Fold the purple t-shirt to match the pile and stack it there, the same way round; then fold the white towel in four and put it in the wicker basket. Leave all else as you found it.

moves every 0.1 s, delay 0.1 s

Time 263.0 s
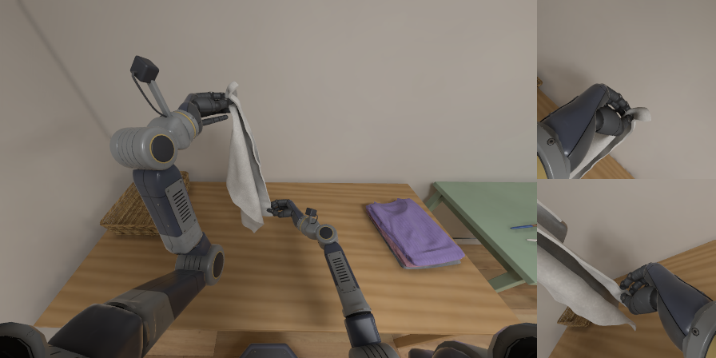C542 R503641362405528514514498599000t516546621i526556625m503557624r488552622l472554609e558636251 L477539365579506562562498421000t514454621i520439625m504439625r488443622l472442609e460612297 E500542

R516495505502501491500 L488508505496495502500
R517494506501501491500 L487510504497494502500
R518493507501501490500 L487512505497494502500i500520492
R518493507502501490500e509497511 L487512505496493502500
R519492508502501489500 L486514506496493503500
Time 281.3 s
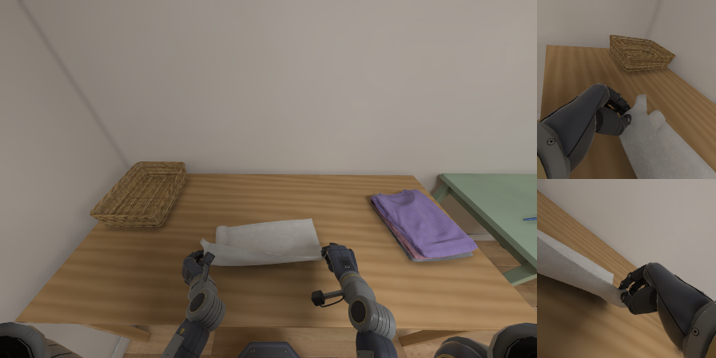C542 R552654320500591542500458591000t516547621i526556625m503557624r488551622l472554609e538622200 L446658324516564575598499480000t514453621i520438625m504439625r487442622l473443609e438628207 E500542

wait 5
R500501498 L500501498500504501500
R500503497 L500501496500507502500
R500504496499500500500 L499501495500508502500
R500503496 L499502495500509502500
R500503496 L499502495500509502500
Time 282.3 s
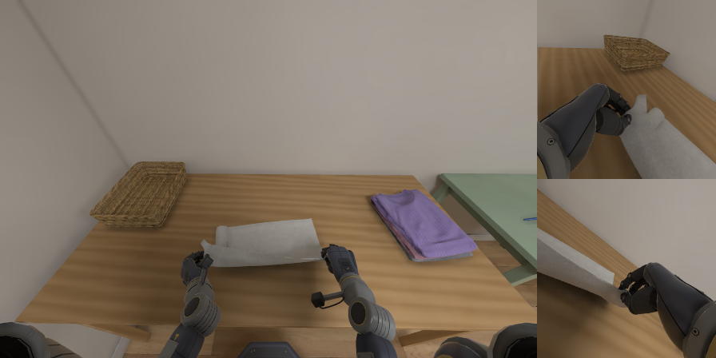C542 R552655319500591542500458591000t516547621i526556625m503557624r488551622l472554609e538621199 L446658323520565574596501472000t514453621i520438625m504439625r487442622l473443609e436626204 E500542

R500504496 L499502495500510502500
R501505496499500500500 L499503494500511502500
R501505496 L499503494501511502500
R500505496499500500500 L499502495501511502500
R500505496 L499503494500512503500
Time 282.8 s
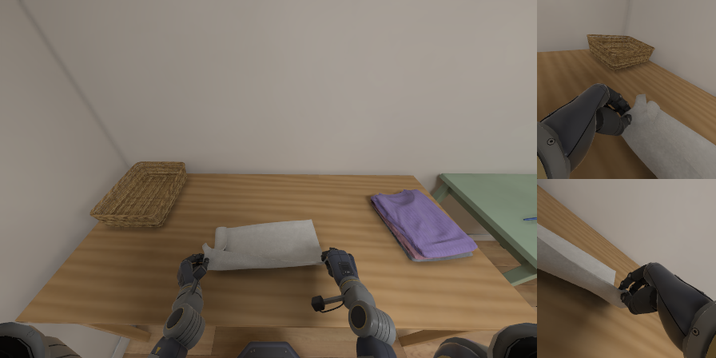C542 R552657317500591541500459591000t516547621i526556625m503557624r488551622l472554609e538620197 L446660321532565569589505454000t514453621i520438625m504439625r487442622l473443609e432621198 E500542

R500505496499500500500 L499503494500513503500
R500505495 L499504494500513502500
R501506495499500500500 L499504495500514503500
R501506495 L499503495500514503500
R500505496499500500500 L499503494500514503500
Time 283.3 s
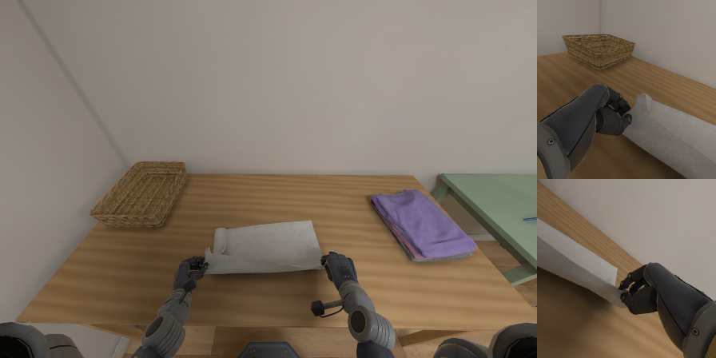C542 R552660315500592539500461592000t516547621i526556625m503557624r488551622l472554609e539619196 L446662317545567559574509433000t515453621i520438625m504439625r488443622l473443609e422615196 E500542

R500506496 L499504494500515503500
R500506495499500500500 L499504495501515503500
R500506495 L499503495502515505500
R501506495499500500500 L500503495503515507500
R502506495 L500504494504515508500
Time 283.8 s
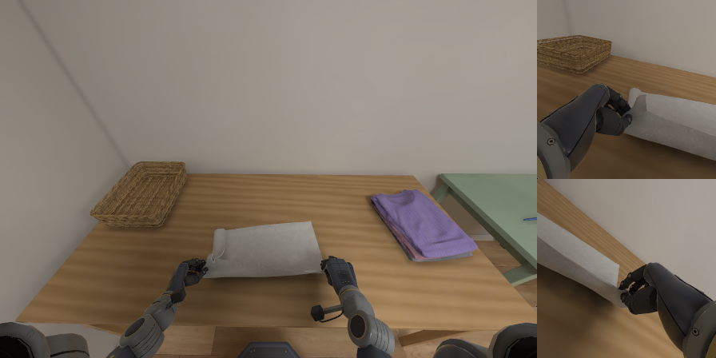C542 R552664313500593538499462593000t516547621i526556625m503557624r488551622l472554609e540618194 L446664314555570546552514416000t515454621i520438625m504439625r488443622l473443609e409608199 E500542

R501506495 L501504494505515508500
R501506495 L500505494505516508500
R501506495 L500504494505516508500e500501501
R500506495 L501504495505516508500e501502501
R500506495 L501504495505515508500e498502504
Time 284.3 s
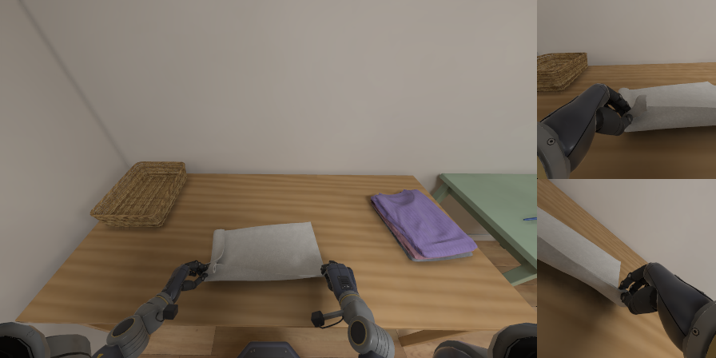C542 R552667310500593537499463593000t516547621i526556625m503557624r488551622l472554609e542617192 L446667311556575535521528406000t516454621i520438625m504440625r488444621l473443609e406606199 E500542

R501506495 L501504495506515509500e496501505
R501505495 L500504495506516509500e495501506
R501505496 L500504496505516508500
R501506496 L501504496505515508500
R500506496 L501504496505515508500
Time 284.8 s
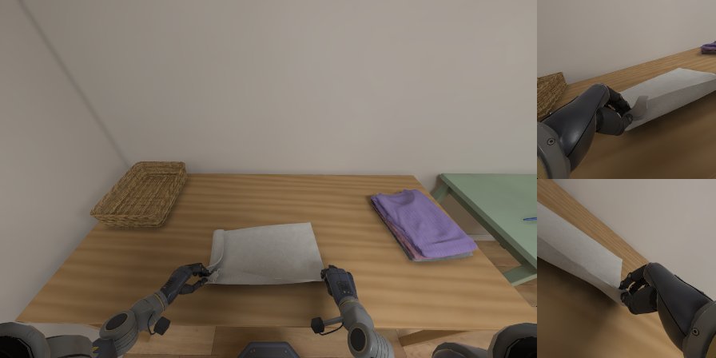C542 R552670308500593537499463593000t516547621i526556625m503557624r488551622l472554609e544615190 L446669308553581527488538409000t517454621i520438625m504440624r488444621l473443609e404607202 E500542

R500505496 L501504496506514506500
R501505497 L500504496507514504500
R501506497 L500504496507514502500
R501506497 L500504496507513502500
R501505497 L500504497507512502500
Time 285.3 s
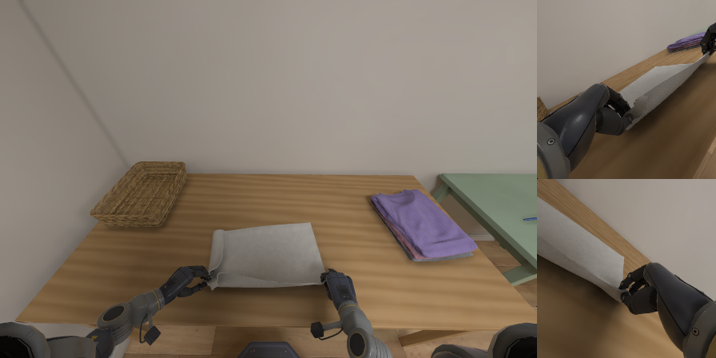C542 R552673306500593537499463593000t516547621i526556625m503557624r488551622l472554609e547615189 L446672306551583523460546421000t518454621i520438625m504441624r488444621l473443609e403609207 E500542

R500505497 L501504497506512502500
R500505497 L501504497506512502500
R501504498 L500503497506512502500
R501504498 L500503497506511502500
R501504498 L500503497506511502500
